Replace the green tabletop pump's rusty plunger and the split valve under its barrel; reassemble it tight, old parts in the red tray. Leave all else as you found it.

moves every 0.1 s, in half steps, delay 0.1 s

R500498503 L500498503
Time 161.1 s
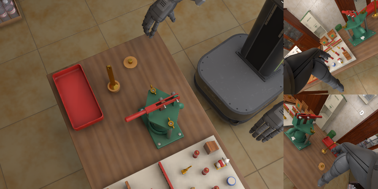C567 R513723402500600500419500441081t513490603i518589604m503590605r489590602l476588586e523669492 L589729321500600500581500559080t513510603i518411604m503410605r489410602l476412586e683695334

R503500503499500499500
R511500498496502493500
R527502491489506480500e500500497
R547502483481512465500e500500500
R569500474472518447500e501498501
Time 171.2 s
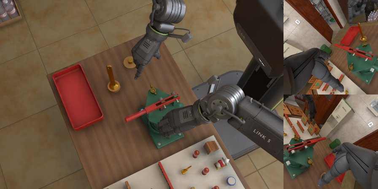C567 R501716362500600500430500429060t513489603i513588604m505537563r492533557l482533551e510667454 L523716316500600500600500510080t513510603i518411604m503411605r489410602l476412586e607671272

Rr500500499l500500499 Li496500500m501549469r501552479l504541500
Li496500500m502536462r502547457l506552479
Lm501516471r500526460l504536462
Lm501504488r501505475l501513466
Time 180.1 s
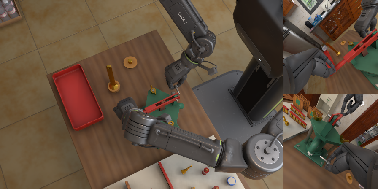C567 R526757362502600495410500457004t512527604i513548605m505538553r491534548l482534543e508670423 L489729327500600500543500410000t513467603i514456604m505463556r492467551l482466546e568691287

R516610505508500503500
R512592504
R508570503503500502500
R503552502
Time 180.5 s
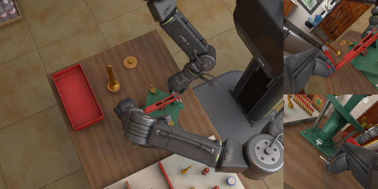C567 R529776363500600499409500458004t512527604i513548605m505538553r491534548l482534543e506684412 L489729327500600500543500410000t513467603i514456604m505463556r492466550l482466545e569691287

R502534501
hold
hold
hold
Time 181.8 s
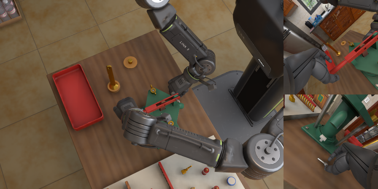C567 R529779363500600500409500458009t512523604i513552606m505538553r492534548l482534544e506689410 L489727327500600500544500410028t513489604i513433605m505464562r492466553l482468548e569690287

R492384501500498500500t501488500i500514500m500499504r500500506e521388543 L527470480500470500500r500500502
R487370501500494500500t500493500m500499505r500500504l500499504e535368553 L541478471500462500500
R486360499500486500500t500497500m500500504r500500503e539372578 L555486468500456500500l500499501
R481356499500478500500t500499500m500500504r500500502l500500502e533396604 L565492468500454500500
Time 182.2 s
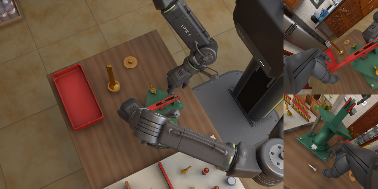C567 R527760363500600500410499456028t512512605i513567606m505537559r492534554l482533548e509672416 L494722323501600499558499419028t513489605i513432605m505464562r492466555l482468549e574686283

R476358500500472500500l501500501e532420620 L570500475500452500500
R470362500500468500500l501500501e533436621 L570506482500452500500
R464380498500470500500 L569510491500452500500
R460404498500474500500 L571514497500452500500
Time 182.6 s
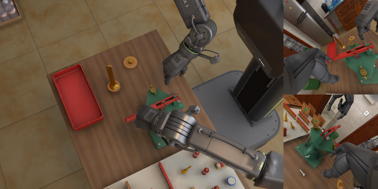C567 R523737363500600500418500443029t512511605i513568606m505537562r492534555l482532549e515656434 L505722319500600499578499438028t513489605i513432605m505464562r492466555l482467550e588683275

R460454498500478500500 L571516505500452500500
R460502498500482500500 L571520512502452501500
R468540499500484500500 L567522520503452500500e545482493
R480558500500486500500 L564526527501452498500
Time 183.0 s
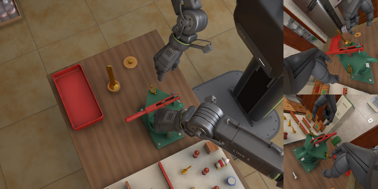C567 R516730362500600500426500433029t512511605i513568606m505537562r492534555l482532549e516654445 L516725319499600499592500462028t513489605i513432605m505464562r492466555l482467550e600680271

R492554501 L561528532501450498500
R499544502 L556530536500450500500
R502526501 L547534537500454500500
L540536534500458500500
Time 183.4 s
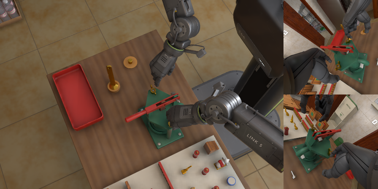C567 R514739362500600500430500429029t512511605i513568606m505537562r492534555l482532549e512660445 L526730324500600500599500489028t513489605i513432605m505464562r492466555l482467550e605678270

L527538527501466498500
L515534516500474500500
L509532509
R500500503 L504530505500492500500
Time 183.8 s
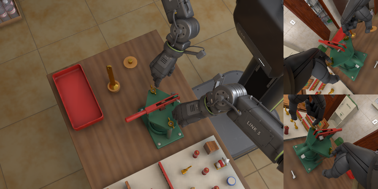C567 R514740362500600500429500429029t512511605i513568606m505537562r492534555l482532549e511661444 L530736328500600500600500508028t513489605i513432605m505464562r492466555l482467550e601678271

R494502505e502498504 L495524506
R486502509 L486514509
R477500511 L477506511
R472500507 L471500506e476496510
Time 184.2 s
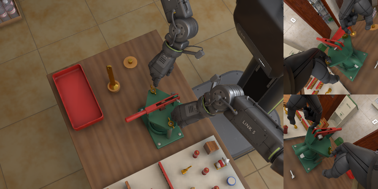C567 R513740363500600500429500429029t512511605i513568606m505537562r492534555l482532549e512661445 L529740329500600500600500510028t513489605i513432605m505464562r492466555l482467550e598680272

R471500499 L472498497e484494508
R474500488 L474498488e492496504
R479500482 L479500482
R483500480i499504500 L483500480i499496500
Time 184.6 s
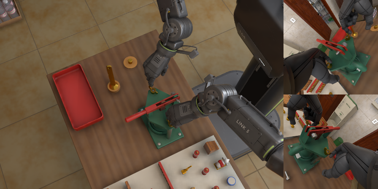C567 R508740362500600500430500429027t512511605i513564606m505537562r492534555l482532549e511662446 L525740328500600500600500510027t513489605i513436605m505464562r492466555l482467550e595679273

R489500485 L489500485i499495500
Ri499506499 Li499495500
Li498495500
Ri500505500 Li498495500
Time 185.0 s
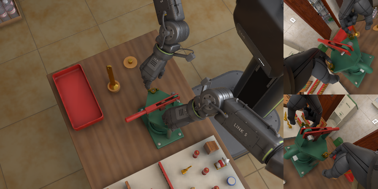C567 R506740360500600500429500429028t512511605i512566605m505537562r492534555l482532549e511662444 L523740326500600500600500509028t513489605i513433605m505464562r492466555l482467550e595679273

Ri500505500
hold
hold
Li499498500
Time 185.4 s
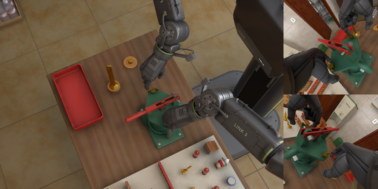C567 R506740360500600500429500429029t512511605i512569605m505537562r492534555l482532549e511662444 L523740326500600500600500509029t513489605i512431605m505464562r492466555l482467550e595679273

Ri501502500
Li499499500
R503500490500498500500 L503500490
R505500479 L504500478i499500500
